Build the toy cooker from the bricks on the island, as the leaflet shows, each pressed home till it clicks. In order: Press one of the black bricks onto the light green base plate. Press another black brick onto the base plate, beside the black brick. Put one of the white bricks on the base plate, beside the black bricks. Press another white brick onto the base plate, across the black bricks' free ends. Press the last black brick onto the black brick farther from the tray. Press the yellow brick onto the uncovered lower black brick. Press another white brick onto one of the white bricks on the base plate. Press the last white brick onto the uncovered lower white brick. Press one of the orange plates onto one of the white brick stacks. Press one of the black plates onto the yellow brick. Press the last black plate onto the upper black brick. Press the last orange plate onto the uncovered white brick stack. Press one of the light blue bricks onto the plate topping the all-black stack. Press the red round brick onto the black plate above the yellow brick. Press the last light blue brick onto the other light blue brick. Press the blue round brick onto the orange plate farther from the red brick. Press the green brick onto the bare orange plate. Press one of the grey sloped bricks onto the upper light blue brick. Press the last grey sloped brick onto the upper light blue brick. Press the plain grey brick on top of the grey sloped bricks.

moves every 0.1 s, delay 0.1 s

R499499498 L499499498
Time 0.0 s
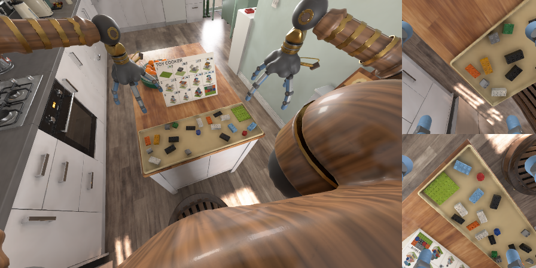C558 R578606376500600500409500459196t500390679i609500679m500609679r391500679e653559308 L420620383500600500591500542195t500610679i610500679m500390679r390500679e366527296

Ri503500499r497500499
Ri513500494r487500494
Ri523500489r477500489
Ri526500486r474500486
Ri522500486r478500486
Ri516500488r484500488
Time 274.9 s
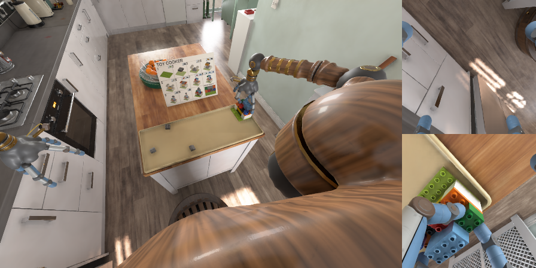C558 R575670427501600501592499538024t500479677i615500677m500523677r384500677e632572344 L328650305500600500591500542195t500610679i610500679m500390679r390500679e331536211

R500502499t500507497m500488495
R500500499t500499500m500499500
R500499499m500501500
R500499499t500499499m500501499
R500498499t500499499m500502499
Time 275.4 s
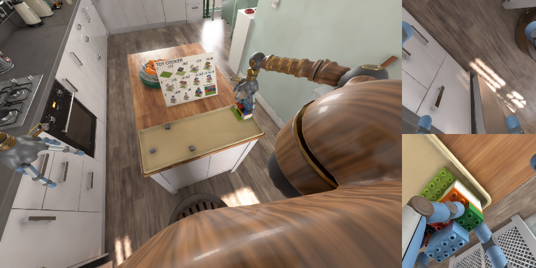C558 R574670426500600500592500538029t500477678i615500677m500525678r384500677e632571343 L328649305500600500591500542195t500610679i610500679m500390679r390500679e331535210

R500496499t500494500i507500497m500505500r493500497
Rt500488500i519500490m500511500r483500491
Rt500489501i520500489m500509501r483500490
Ri519500488m500506501r481500487
Rt500498501i514500490r485500489
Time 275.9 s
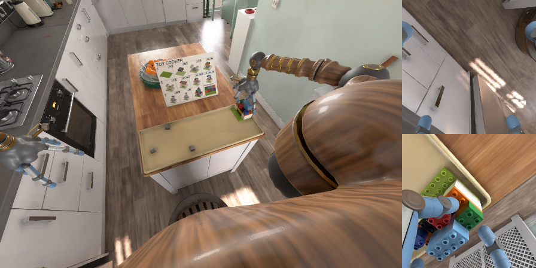C558 R574669426500600500592500538050t500465678i633500668m500535678r369500669e632570343 L328649305500600500591500542195t500610679i610500679m500390679r390500679e331535209

R500499499i510500492
R500494499r493500495
R499487498t500501500i503500497m500499500r496500497
R495479495t500503499i501500499m500495498r499500499
R488475491t500502500i501500499m500498500r500500499
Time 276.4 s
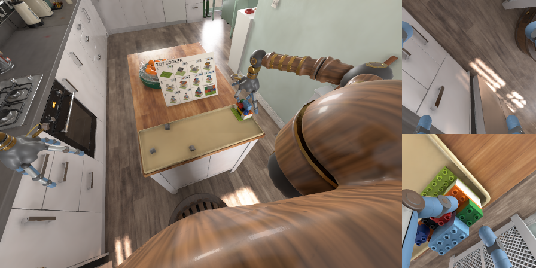C558 R574665425500600501592500538051t500465679i645500658m500535679r354500658e632569342 L328649305500600500591500542195t500610679i610500679m500390679r390500679e331535209

R475479484500499500500t500503499m500495498r500500499e497493504
R463487477500498500500t500510496i494500505m500485494r505500504
R457497473t500503501i501500500m500497501r499500499
R455502472499498500500m500500502
R455505471t500497502m500506503
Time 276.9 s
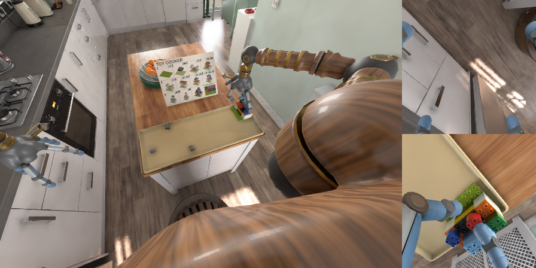C558 R556658415501600501592499540034t500472677i643500660m500526676r357500659e631564344 L328649305500600500591500542195t500610679i610500679m500390679r390500679e331535210

R455505472500498501500t500509496i498500502m500488494r502500502
R456505472500498501500t500502500i501500500m500500501r499500500
R455504472t500506498i498500502m500492497r502500502e481510517
R455504472500498500500t500509496i494500505m500487494r507500506
R456505472t500497501i501500499m500504502r499500499
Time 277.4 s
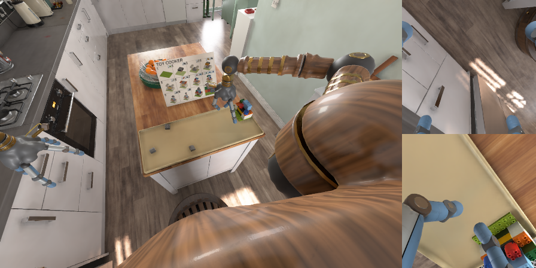C558 R532661400500600501590499543028t500476677i644500660m500523676r356500659e623567352 L328649305500600500591500542195t500610679i610500679m500390679r390500679e331535210

R455505472499498501500t500494503
R455505472499498501500i505500496r495500496
R456505472500498500500i505500496e469512520
R456505472500498500500
R456505472500498501500i502500498
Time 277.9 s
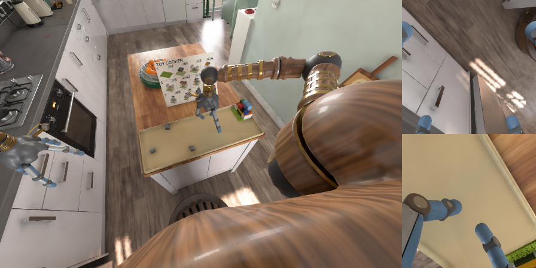C558 R507664386501600501589499546036t500472679i644500659m500527679r354500657e608571363 L328650305500600500591500542195t500610679i610500679m500390679r390500679e331535210

R456505472500498501500i502500498
R456504472
R456504472500498500500
R456505472e455514514
R456505473500498501500
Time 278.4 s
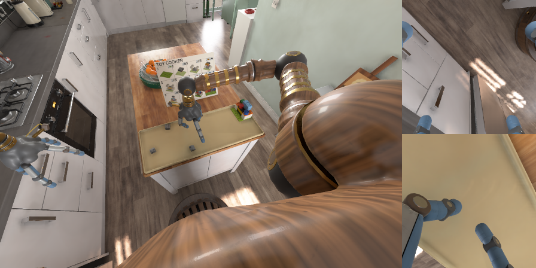C558 R482667371501600501587499549036t500472679i644500659m500528679r354500657e587576373 L328650305500600500591500542195t500610679i610500679m500390679r390500679e331535210

R457505473500498501500
R457505472500498501500
R456505472500498501500
R456504473500498501500
R456504472500498501500e451511500
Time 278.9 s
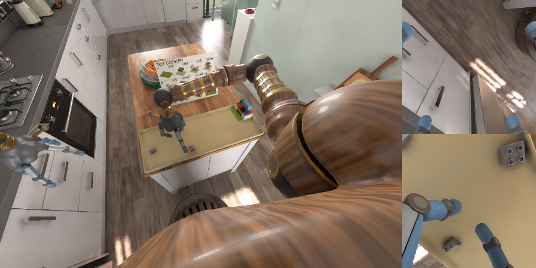C558 R458670356500600501585499552036t500472679i644500659m500528679r354500657e560581378 L328650305500600500591500542195t500610679i610500679m500390679r390500679e331535209

R457504472500498501500e451512497
R458504473e451510495
R460504474500498501500e453508493
R465504477e459507492
R472503482500499501500e466506492
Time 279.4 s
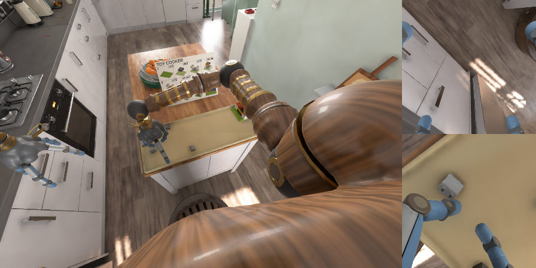C558 R434673342500600500584499555036t500472679i644500659m500528679r354500657e533586376 L329650305500600500591500542195t500610679i610500679m500390679r390500679e332535210

R481502488
R489501492
R495500495
hold
hold
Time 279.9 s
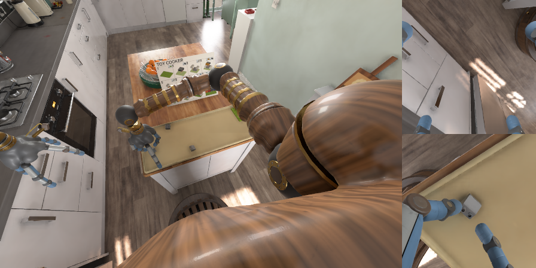C558 R426674337500600500583500555036t500472679i644500659m500528679r354500657e522588374 L329649305500600500591500542195t500610679i610500679m500390679r390500679e332535210

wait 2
R502499500
R503499500
hold
R502500500
hold
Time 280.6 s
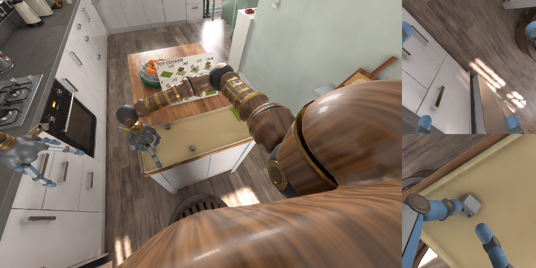C558 R426674337500600500583500555036t500472679i644500659m500528679r354500657e523588374 L329649305500600500591500542195t500610679i610500679m500390679r390500679e332535210

hold
R501505500
R501510500
R502513499
R502512499
R501512500500499500500
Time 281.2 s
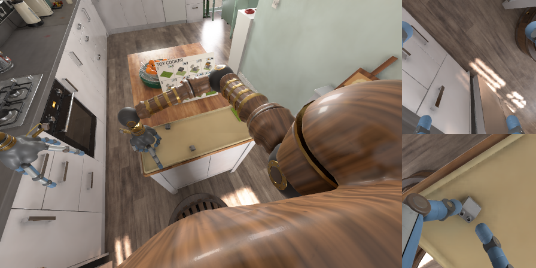C558 R426678337500600500583500555036t500472679i644500659m500528679r354500657e523590373 L329649305500600500591500542195t500610679i610500679m500390679r390500679e332535210

R501510500
R501507499500500500500
R501504499
hold
hold
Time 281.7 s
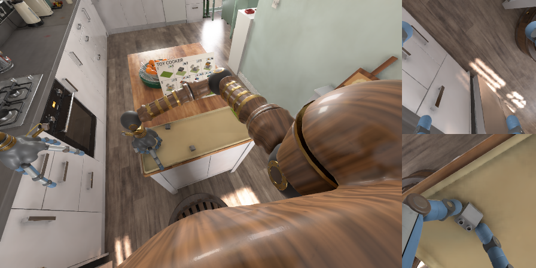C558 R426683337500600500583500556036t500472679i644500659m500528679r354500657e522592373 L329649305500600500591500542195t500610679i610500679m500390679r390500679e332535210

Rt500503500i502500498m500498500
Rt500505500m500495500
Rt500505500
Rt500505500m500495500
Rt500501499m500498499
Ri502500498r502500501
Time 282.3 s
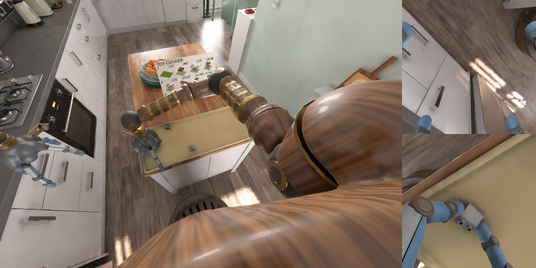C558 R426683337500600500583500556029t500476679i643500660m500525679r354500657e522592373 L329649305500600500591500542195t500610679i610500679m500390679r390500679e332535210

Ri501500499r502500502
Rm500499499
Ri501500499r502500502
Rr501500501
hold
R501498500t500503499m500495498
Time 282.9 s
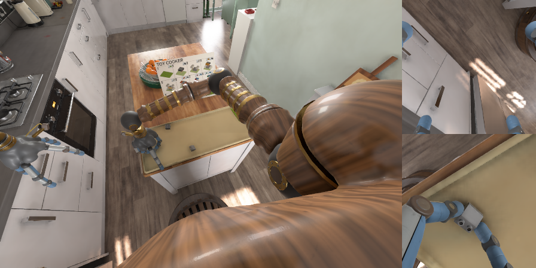C558 R426683337500600500583500556030t500476679i641500662m500525679r356500660e522592373 L329649305500600500591500542195t500610679i610500679m500390679r390500679e332535210

R502494500t500512494i501500499m500482491r502500502
R503488500t500522488i498500501m500469481r505500504
R508481503t500528482i495500504m500461472r508500507
R515478507i494500504r508500506
R527483514500501500500i496500503r508500506
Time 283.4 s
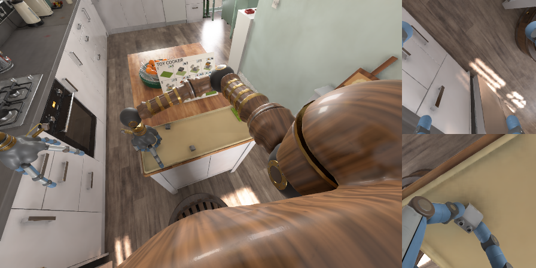C558 R428677338500600500583500556025t500478678i634500667m500523678r362500664e524589374 L329650305500600500591500542195t500610679i610500679m500390679r390500679e332535210

R539489519500502500500i497500502r508500506e540496508
R545492523500502500500r508500505
R547493524
R546494524500502499500i501500499r502500501
R546494523r504500502
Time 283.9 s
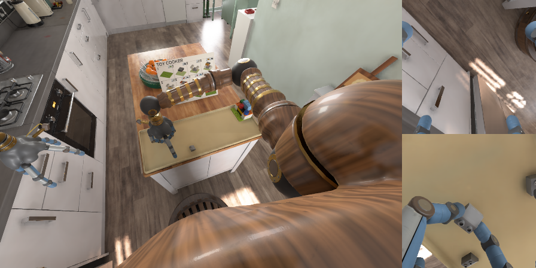C558 R449672350499600501584500554025t500478677i627500672m500523678r373500672e546585378 L329650305500600500591500542195t500610679i610500679m500390679r390500679e331535209

R546493523500502499500r506500503e547494498
R546493524500502500500
R546493524499502500500m500461472r505500502
R546493524r505500502
R546493524500502499500
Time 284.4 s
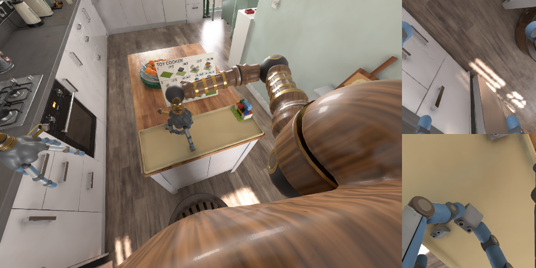C558 R474669363499600500586501550025t500478677i624500674m500523678r380500675e574581376 L328650305500600500591500542195t500610679i610500679m500390679r390500679e331535209

R546493523t500526483r504500502
R546493523500502499500e541491486
R546493524e541491484
R546494524500502500500e539492482
R546493524500502500500
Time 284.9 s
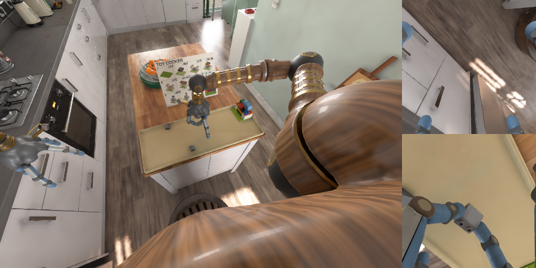C558 R498665376500600500588500548025t500478677i624500674m500523678r384500677e598574368 L328650305500600500591500542195t500610679i610500679m500390679r390500679e331535209

R546493524500502500500
R546493524500502499500
R546494524500502499500
R546493524501502500500
R546493523501502500500e524495480
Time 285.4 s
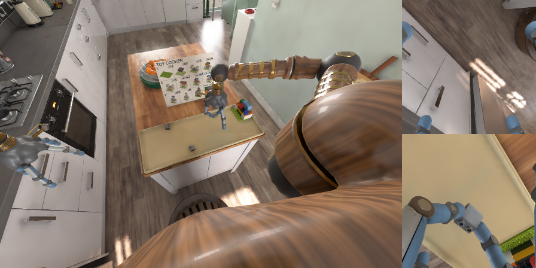C558 R523662389500600500589500545025t500478677i624500674m500523678r385500677e618568357 L328650305500600500591500542195t500610679i610500679m500390679r390500679e331535209

R546493523500502499500
R545493524500502499500
R545493524
R545493523501502500500
R545493523
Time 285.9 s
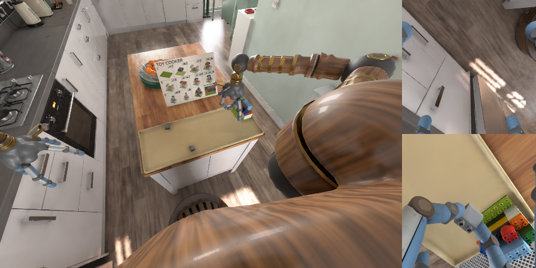C558 R548658403500600500591500542025t500478677i624500674m500523678r385500677e630564345 L328650305500600500591500542195t500610679i610500679m500390679r390500679e331535210

R545493523500502499500
R544493522500502499500e509499490
R540494520
R535496517500501500500
R526501514501501500500
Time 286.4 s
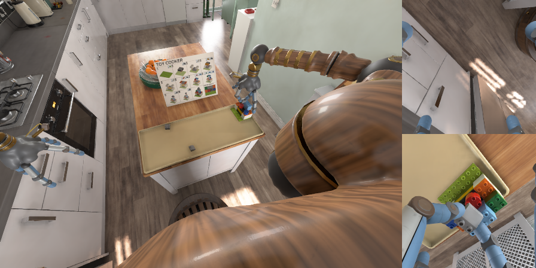C558 R571655415500600500592500539025t500478677i624500674m500523678r385500677e637562338 L328649305500600500591500542195t500610679i610500679m500390679r390500679e331535210

R518507509
R510509504501501499500
R504508501
R501505500
R500501499500500500500
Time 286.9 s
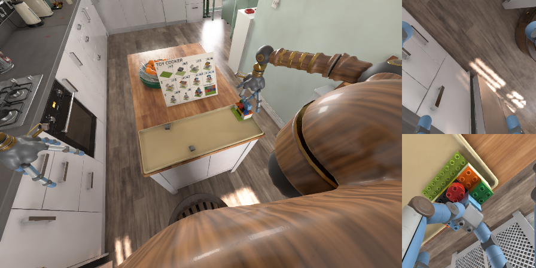C558 R578659419500600500593500538025t500478677i624500674m500523678r385500677e638563336 L328649305500600500591500542195t500610679i610500679m500390679r390500679e331535210

hold
hold
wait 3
R499499498
hold
hold
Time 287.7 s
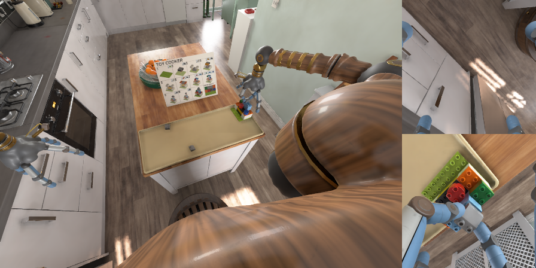C558 R577659418500600500593500538025t500478677i624500674m500523678r385500677e638564336 L328649305500600500591500542195t500610679i610500679m500390679r390500679e331535210

hold
R500501499
R500503499499500500500
R500503499
R500502499
R499500500
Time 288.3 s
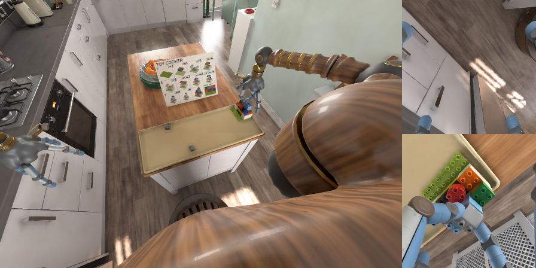C558 R577660418500600499593500538025t500478677i624500674m500523678r385500677e637564337 L328649305500600500591500542195t500610679i610500679m500390679r390500679e331535210

hold
R499499498
hold
R501499498
R502500499
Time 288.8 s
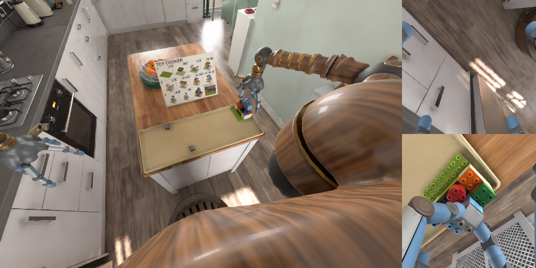C558 R577660418500600499593500538025t500478677i624500674m500523678r385500677e637564337 L328649305500600500591500542195t500610679i610500679m500390679r390500679e331535210

R501502499
R500503499
R499506499
R500510499
R500512499
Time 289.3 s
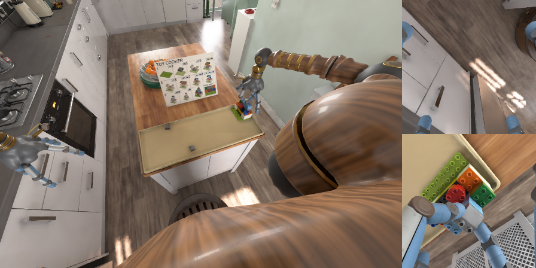C558 R577661419500600499593500538025t500479677i624500674m500523678r385500677e637565338 L328649305500600500591500542195t500610679i610500679m500390679r390500679e331535210

R500513499
R500513499
hold
hold
hold
R501507499
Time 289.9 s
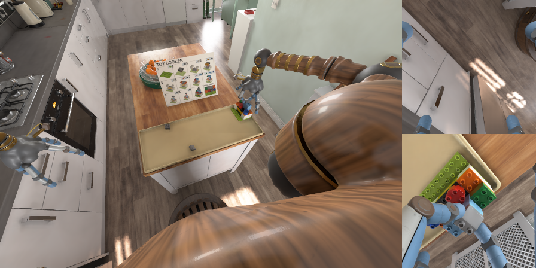C558 R577662420501600500593500538024t500479677i624500674m500523677r385500677e637566339 L328650305500600500591500542195t500610679i610500679m500390679r390500679e331535211

R501503499t500520489i504500498m500470482
R500501499t500507497i501500499m500489495
R500500499t500500499i499500500m500500501
R500499499t500499499i499500501m500501500
R500499499t500499499m500501499
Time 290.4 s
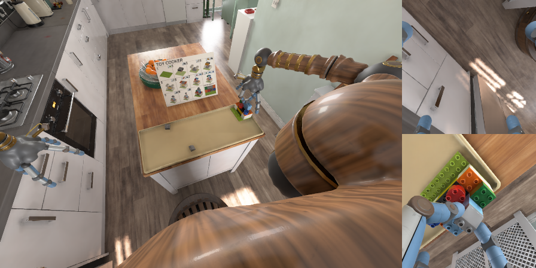C558 R577661419500600499593500538028t500477678i624500674m500524678r385500677e637565337 L328649305500600500591500542195t500610679i610500679m500390679r390500679e330535210

R500498499t500499499m500502499
R500496499t500494500i505500497m500506500r491500496
Rt500488501i512500492m500511501r483500491
Rt500490502i510500493m500509501r477500486
Ri513500490r480500486
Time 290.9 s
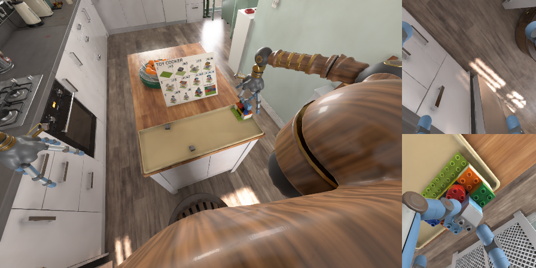C558 R577660419500600499593500538045t500468678i632500669m500532678r373500672e637564337 L328649305500600500591500542195t500610679i610500679m500390679r390500679e331535210

hold
R500498499i507500494r492500493
R500494498i505500496r495500496
R499488498t500501500i506500495m500499500
R496480495500498500500t500503499i506500495m500496499r499500500
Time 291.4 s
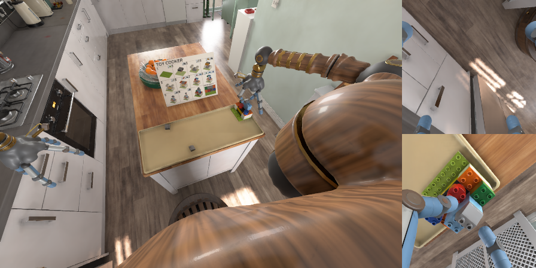C558 R577659418500600499593500538052t500465679i640500663m500536678r355500658e637564337 L328649305500600500591500542195t500610679i610500679m500390679r390500679e331535209

R491476491500495500500t500502500i505500495m500499500r500500499
R481483481500489500500t500501500i502500498m500499500r500500499
R469493472500484500500t500508496i498500501m500488495r503500503
R463502468500481500500t500501501i503500498m500499501r499500499e497505505
R462507467500480501500t500503501m500498501e494507507
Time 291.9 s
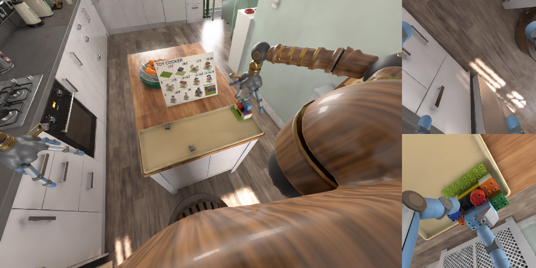C558 R567652409501600500584499555039t500470677i641500662m500529676r355500658e638558336 L328650305500600500591500542195t500610679i610500679m500390679r390500679e331535210

R462510467499480501500m500501503e491507511
R462511466499480500500t500505498i503500497m500493497r498500498
R462510466500480500500t500516492i498500502m500477488r499500499
R463511466500480501500t500503499i501500499m500496499r495500496
R463510467499480501500t500506498i499500500m500492497r498500498
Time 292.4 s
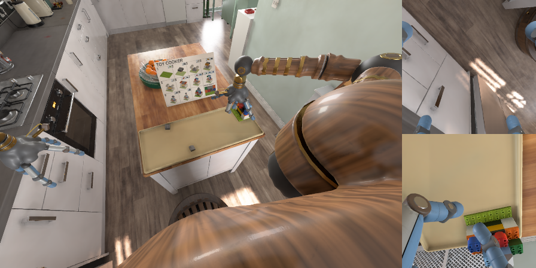C558 R546658392501600500557499582018t500480674i642500661m500517672r360500663e634561341 L328650305500600500591500542195t500610679i610500679m500390679r390500679e331535210

R463510467499480500500t500491505i503500497m500513507r495500496
R462510467500480500500r495500496e479512521
R462510467500480501500r495500496e477513521
R463510467499480501500r496500496e475511522
R463510466499480501500i501500499
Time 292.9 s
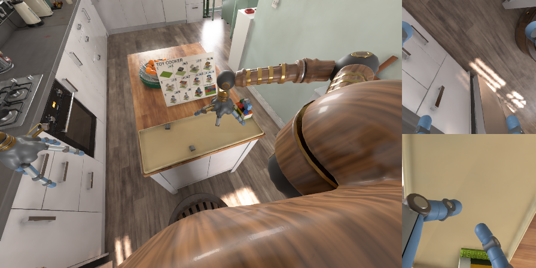C558 R525663374500600500522500598036t500472679i645500658m500528678r355500658e625565351 L328649305500600500591500542195t500610679i610500679m500390679r390500679e331535210

R463510466500481501500
R463510467500481500500r496500496
R463510467500480500500r497500497
R463510467500480501500e459515522
R464509468499481501500e457515520
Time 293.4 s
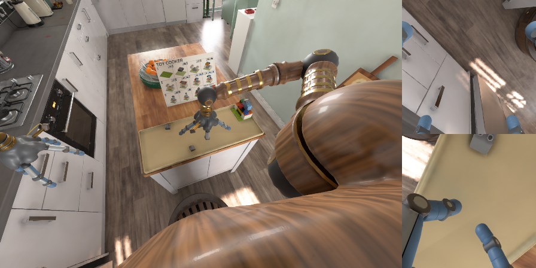C558 R504669356501600500484500599037t500472679i646500657m500528679r358500661e606570365 L328650305500600500591500542195t500610679i610500679m500390679r390500679e331535210

R467509469499482500500e456512519
R471508473500484500500r497500497e460512515
R477507478500487501500e469511510
R484504485500491501500
R491502490500494501500r497500497
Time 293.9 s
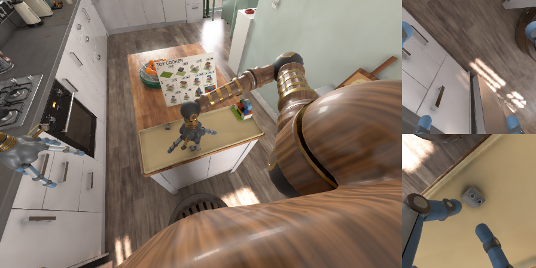C558 R488674342501600500456500590037t500472679i646500657m500528679r359500662e585577374 L328650305500600500591500542195t500610679i610500679m500390679r390500679e331535210

R497501495r497500497
Rr497500497
Rr497500497
R501499500r497500497
hold
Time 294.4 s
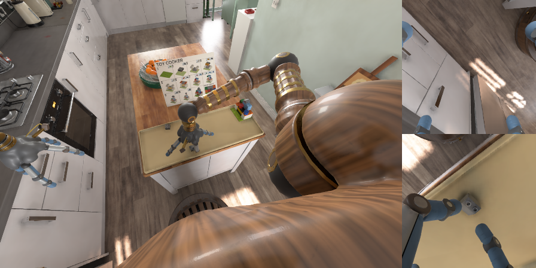C558 R486674341500600500452500588037t500472679i646500657m500528679r362500665e581578375 L328650305500600500591500542195t500610679i610500679m500390679r390500679e331535210

Rr495500496
R502500500r494500495
hold
Rr495500496
Rr495500496
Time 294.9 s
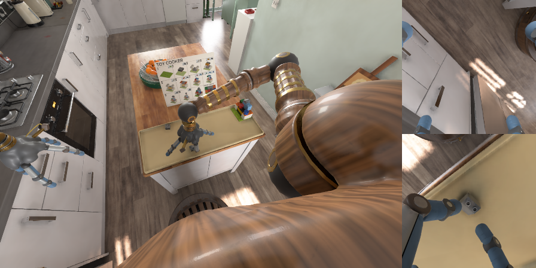C558 R486674341500600500452500588037t500472679i646500657m500528679r360500663e581578375 L328650305500600500591500542195t500610679i610500679m500390679r390500679e331535210

hold
Rr497500497
R502503500r497500497
R502508499
R502512498r496500496
R502513499500499500500
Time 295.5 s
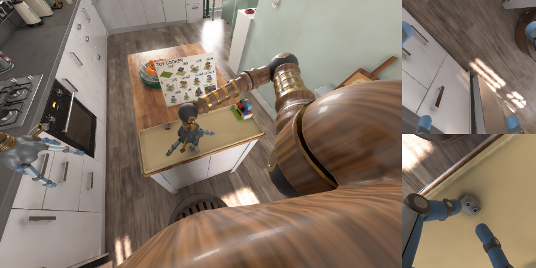C558 R486676341500600500452500588037t500472679i646500657m500528679r357500660e581578375 L328650305500600500591500542195t500610679i610500679m500390679r390500679e331535210

R501512500
R501511499
R501509499r495500496
R501506499
Rr497500497
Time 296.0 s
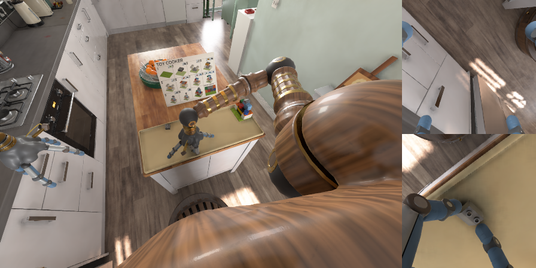C558 R486683341500600500452500588037t500472679i646500657m500528679r357500660e580582374 L328650305500600500591500542195t500610679i610500679m500390679r390500679e331535210

hold
Rt500503500m500498500
Rt500505500m500496500
Rt500505500
Rt500505500m500495500
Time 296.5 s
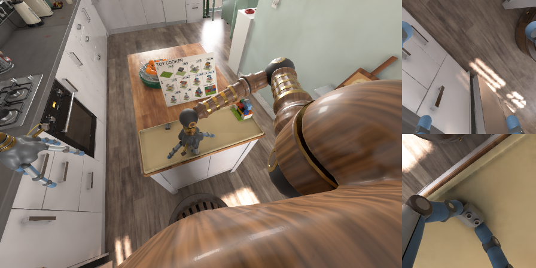C558 R486683340500600500452500588032t500475679i646500657m500526679r354500657e580582374 L328650305500600500591500542195t500610679i610500679m500390679r390500679e331535210

Rt500501500m500498500
Rt500503498i498500502m500496498r503500502
Ri494500505r507500506
Rt500505498i493500506m500494497r507500506
Ri492500506r506500505
Ri492500506r507500505
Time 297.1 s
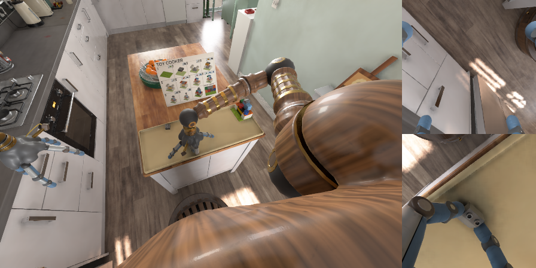C558 R486683340500600500452500588028t500477679i641500661m500525679r359500661e580582374 L328650305500600500591500542195t500610679i610500679m500390679r390500679e331535210

Ri493500505r507500505
Rt500506497i496500503m500491496
R502495500t500515492i497500502m500478489
R503488501500501500500t500525485i495500503m500465478r505500503
R508482504500504500500t500529481i492500505m501459471r508500505e511492498
